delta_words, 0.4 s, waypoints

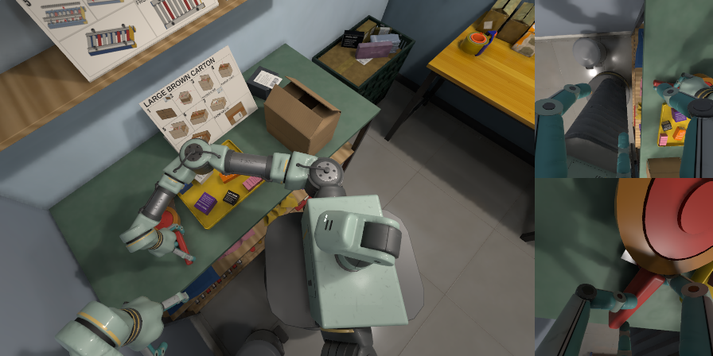R -385 929 142, 5 100 3, 90 -6 44, 83, tips 0 10 123, 39 37 147, -72 43 146. L -281 661 -64, 0 100 0, -94 0 35, 103, tips 0 60 147, 51 -30 147, -51 -30 147. Base. Camera 1782, -4 91 40, 100 5 0

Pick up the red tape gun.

R up 35 tipaway 0 close 15t500514482i488471498m503482503 L left 1 tipaway 0 open 1t500500500i500499500m500500500 B500500500
